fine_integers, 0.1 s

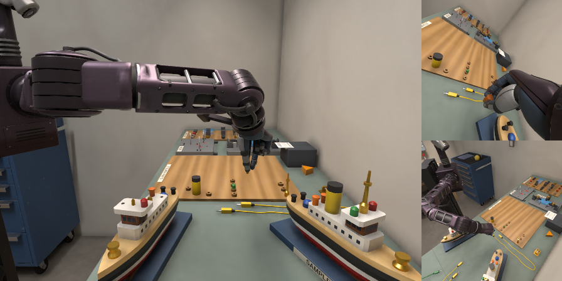R 299 -592 156, 5 4 -100, 98 18 6, 3, tips 11 31 105, 20 47 106, 5 45 105, -9 35 49, -18 35 44. Base. Camera -177 -845 357, 77 58 -26, 60 -80 -1
29943,-59200,15587,19995,24009,958,271,1140,3052,10476,2005,4715,10593,465,4450,10456,-884,3526,4882,-1832,3478,4431,0,0,0

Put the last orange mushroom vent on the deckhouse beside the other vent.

25223,-58850,16545,19002,24947,1119,0,1327,3787,10276,1840,4001,10330,464,4401,10391,-897,3536,4855,-1803,3480,4430,-3,6,0
